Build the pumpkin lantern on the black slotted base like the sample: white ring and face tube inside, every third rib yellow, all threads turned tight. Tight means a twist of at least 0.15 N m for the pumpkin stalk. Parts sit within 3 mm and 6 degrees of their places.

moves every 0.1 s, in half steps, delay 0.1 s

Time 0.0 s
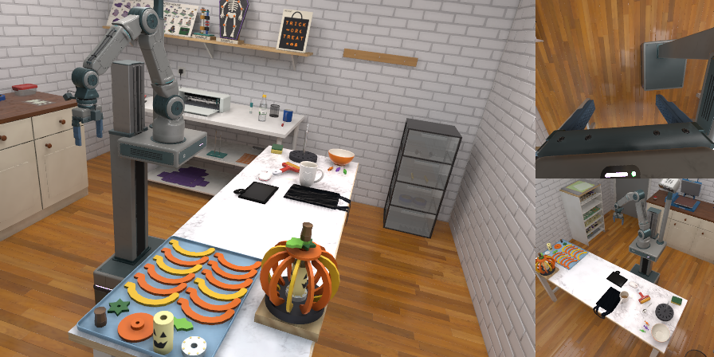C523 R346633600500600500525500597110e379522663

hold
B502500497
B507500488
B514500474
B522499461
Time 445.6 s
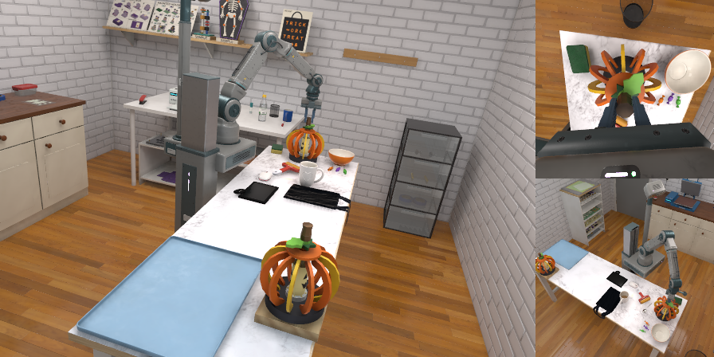C523 R574636779500600500598500483027e504533747

R502500501502588501500
R502500501502566501500
R502500501500542500500
R502500501500522500500
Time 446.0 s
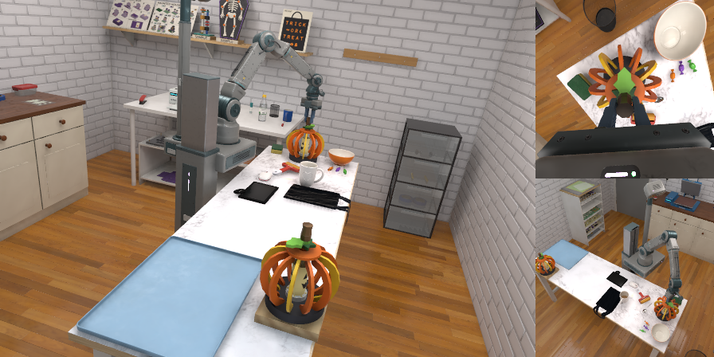C523 R574636779500600500574500433027e502534751

hold
hold
R502500501500498500512
hold
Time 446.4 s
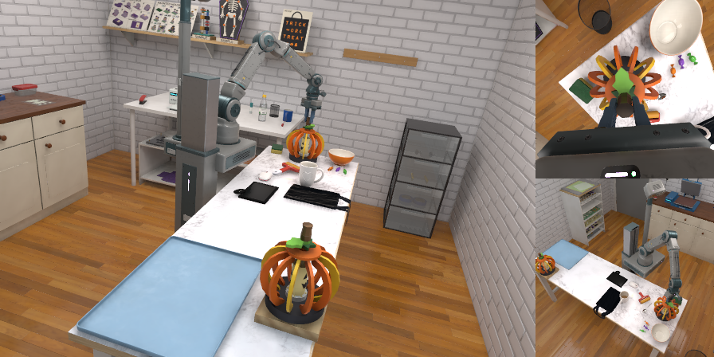C523 R574636779500600500570499428027e501535752

hold
hold
R498498499500496500500
R500500500500470500500
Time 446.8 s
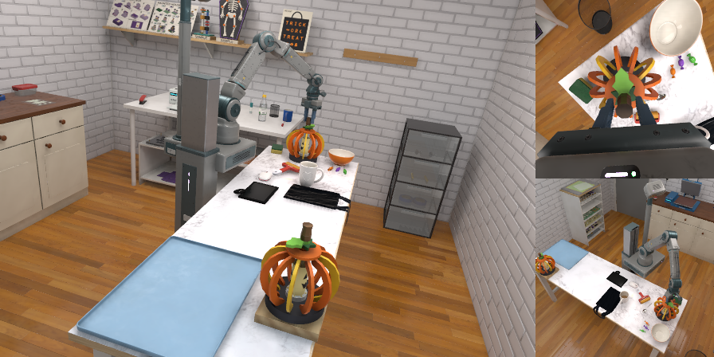C523 R574636779500600500570499429039e502535752

R500500500500440500500
R500500500500416500500
R500500500500402500500
R500500500500396500500
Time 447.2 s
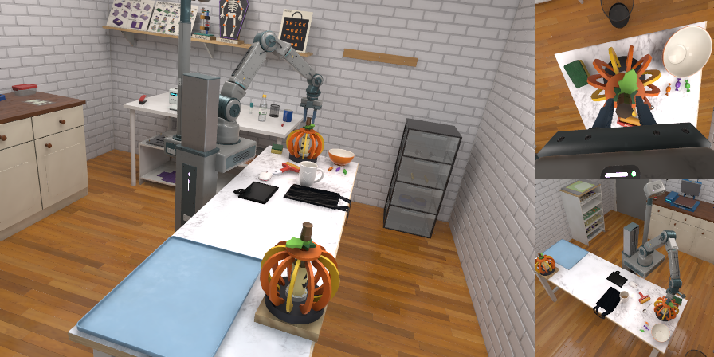C523 R574636779500600500595500470039e503534749

R500498500500396500500
R500498500498396499500e516496471
R500500500498396499500
R501500498500396500500
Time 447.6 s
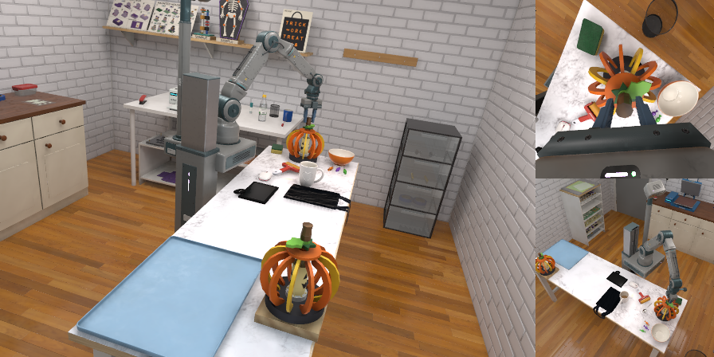C523 R574636779500600499589500546039e506533744

R500500500500396500500
R500500500500396500500
R500500500500396500500
R501500498500396500500
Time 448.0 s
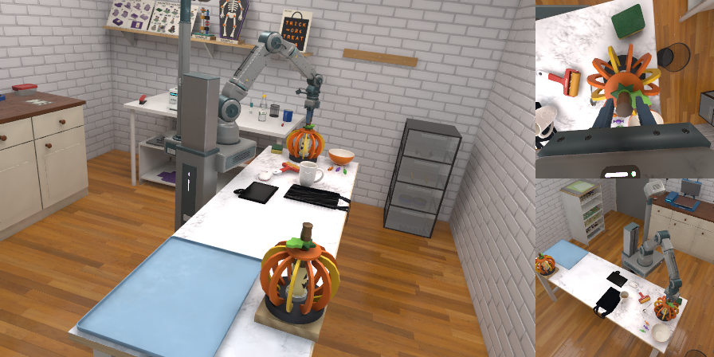C523 R574636779500600500531500595039e509533739

R501500498498396499500
R500500500498396499500
R500500500500396500500
R500500500500396500500
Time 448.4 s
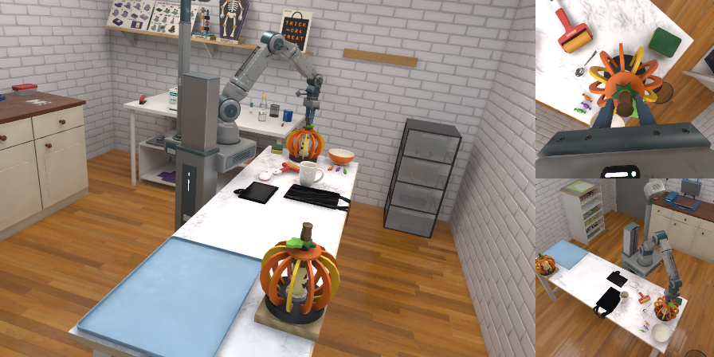C523 R574636779501600500454500589039e512533735

R500502500498396499500e520504474
R500502500498396499500
R501500498499396502500
R501500498499396502500
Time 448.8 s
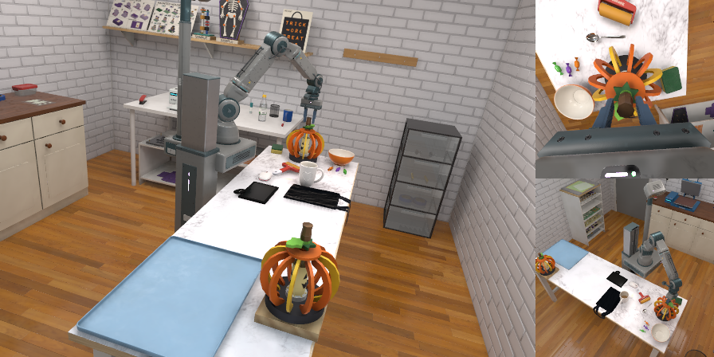C523 R574636779500600500405500531039e515533729

R500500500500396500500
R500500500500396500500
R498500499498396499500
R500500500498396499500
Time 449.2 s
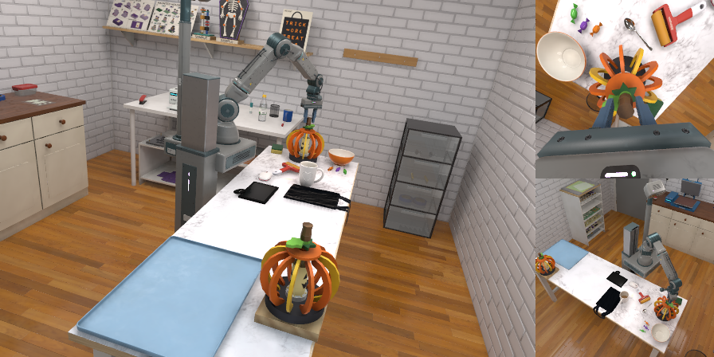C523 R574636779500600500411500455039e519535725

R500500500500396500500
R500500500500396500500e521512469
R501500498500400500500
R500500500500424500500
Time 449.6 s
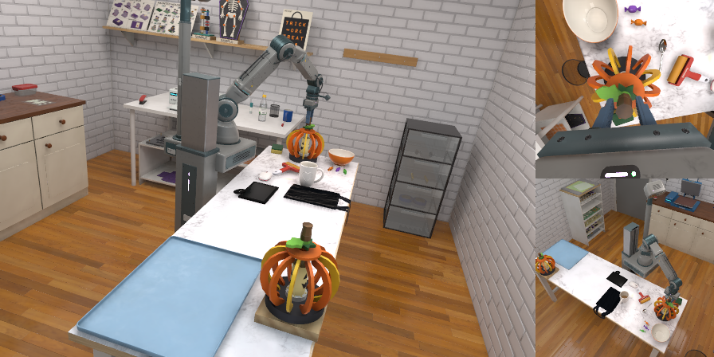C523 R574636779500600500468500405039e523537719

R500500500500452500500
R500500500500478500500
R500500500500494500500
hold
